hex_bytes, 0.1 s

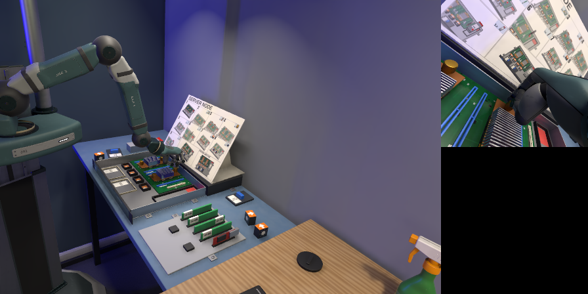R -142 654 1218, 23 96 13, 84 -27 47, 0, tips 21 44 80, 17 49 125, 6 44 75. Base. Camera 1548, 4 40 92, 100 -9 0

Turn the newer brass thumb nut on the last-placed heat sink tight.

7CE7F67F88057FF816FFF8008008007F98118078008008008038007FB
